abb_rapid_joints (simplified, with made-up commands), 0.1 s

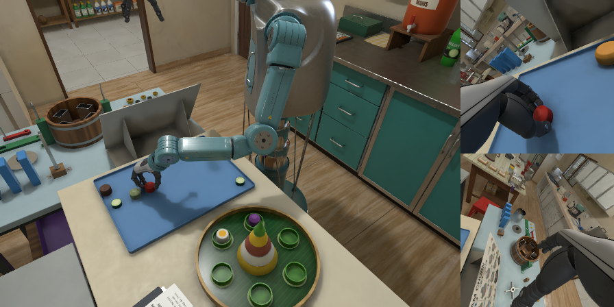R joints 106 2 -66 80 60 -106 69, 504 35 479, 0 0 -100, 100 0 0, 96, tips 15 -12 123, 21 106 124, 4 106 125. L joints 16 31 0 81 47 -60 -27, 502 390 30, 1 0 -100, -95 31 -1, 32, tips 15 -24 125, 21 -70 125, 4 -71 125. Torso joints 375. Base. Camera 240 1146 813, -2 -76 -65, -100 3 0
T_ROB_R: MoveAbsJ [106.5,1.8,-66.0,80.3,60.3,-106.3,68.8], v10, fine, tool0;
T_ROB_R: g_MoveTo 96.0;
T_ROB_R: Set_thumb [15.0,-12.0,123.1];
T_ROB_R: Set_index [21.2,105.6,124.3];
T_ROB_R: Set_middle [4.0,106.3,125.3];
T_ROB_L: MoveAbsJ [16.0,31.4,0.4,81.0,46.8,-59.6,-27.0], v10, fine, tool0;
T_ROB_L: g_MoveTo 32.0;
T_ROB_L: Set_thumb [15.1,-23.5,124.6];
T_ROB_L: Set_index [21.3,-70.4,125.4];
T_ROB_L: Set_middle [3.9,-70.6,125.3];
Set_torso [375.2];
Set_base [0.0,0.0,0.0];

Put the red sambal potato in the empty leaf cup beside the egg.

T_ROB_L: MoveAbsJ [15.9,31.4,0.6,81.1,46.9,-59.4,-27.2], v10, fine, tool0;
T_ROB_L: g_MoveTo 14.3;
T_ROB_L: Set_thumb [16.1,-33.5,122.6];
T_ROB_L: Set_index [20.5,-65.2,124.7];
T_ROB_L: Set_middle [3.9,-66.8,124.6];
